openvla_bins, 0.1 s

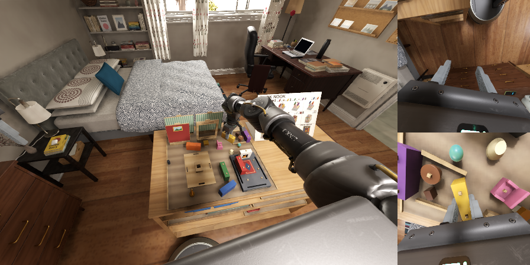R 198 22 909, 0 69 73, -67 54 -51, 25. L -445 44 311, 0 69 73, -18 71 -68, 59. Base. Head -15 47. Camera 718, 0 -69 -73

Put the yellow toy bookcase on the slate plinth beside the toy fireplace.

128 126 126 128 128 128 0 128 128 128 128 128 128 137 128 128 128 128 128
